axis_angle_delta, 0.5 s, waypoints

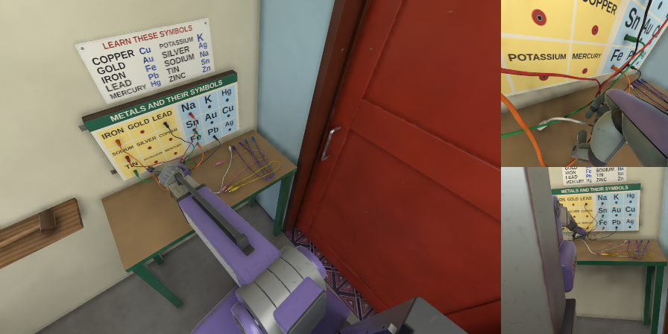R 723 -84 47, 35 20 -91, 47 -88 -2, 8, tips 17 28 104, 18 68 105, 6 36 86, -8 32 78, -18 32 70. Base. Camera 13 116 855, 48 -46 -74, -69 -72 0

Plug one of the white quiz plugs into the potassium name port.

position: 0.0 0.0 -0.3; gripper: 0.3; thumb: 0.0 0.4 0.0; index: 0.0 -0.4 -0.1; middle: 0.0 0.0 -0.1; ring: 0.0 0.0 0.0; little: 0.0 0.0 0.0
base: 0.0 0.0 0.0
